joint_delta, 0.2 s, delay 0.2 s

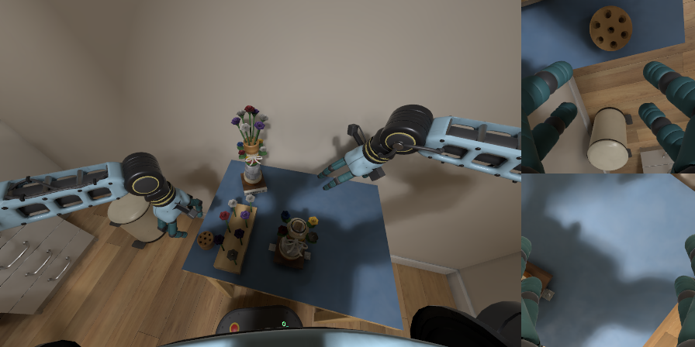R joints 119 74 -123 125 -98 66 -54, 453 -270 221, 30 8 -95, 26 -97 0, 112, tips 18 -65 131, 19 65 131, -19 64 131, -19 -65 131. L joints 84 61 -101 123 81 -73 30, 387 189 132, 0 -10 -100, -84 54 -5, 51, tips 19 33 132, 19 -34 131, -19 -34 131, -19 34 131. Torso joints 755. Base. Camera 129 -6 650, 63 -5 -78, -7 -100 0

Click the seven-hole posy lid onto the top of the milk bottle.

Rt500500500i500501500m500501500r500500500 L507449458496473502361501t500500500i500500500m500500500r500500500 B500500500
